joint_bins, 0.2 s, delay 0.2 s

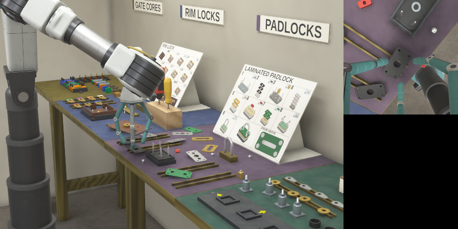R joints 54 37 -92 129 54 -91 -99, 360 -52 36, -1 -1 -100, -98 -21 1, 61, tips 0 -37 199, 32 18 199, -32 18 199. Torso joints 497. Base. Camera -129 -1791 628, 33 91 -26, 94 -34 -1

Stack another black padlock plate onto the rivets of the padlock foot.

128 128 128 128 128 128 128 89 128 128 128 128 128 128 128 128 128 128 128 128 128
